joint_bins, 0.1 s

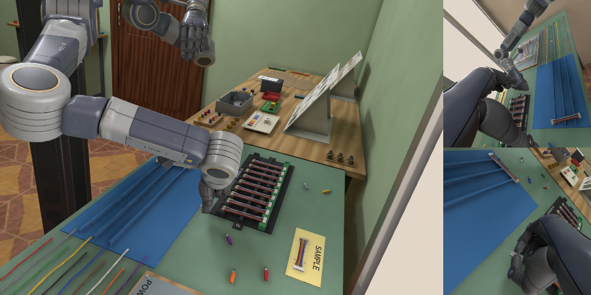R joints 67 72 -100 74 115 -76 -96, 431 -298 36, -1 2 -100, -10 99 2, 0, tips 18 37 106, 19 55 108, 7 45 63, -10 42 56, -22 42 51. L joints 40 67 -48 131 95 -84 4, 289 22 318, 4 -25 -97, -17 95 -26, 96, tips 15 12 123, 21 -106 124, 4 -106 125, -13 -107 122, -28 -104 102. Torso joints 583. Base. Camera 487 -895 490, -6 90 -44, 98 12 12

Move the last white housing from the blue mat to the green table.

135 125 126 126 126 138 134 1 128 128 128 128 128 128 128 128 128 128 128 128 128 128 128 128 127 128 128 128 128 128 255 128 128 128 128 128 128 128 128 128 128 128 128 128 128 128 128 128 128 128
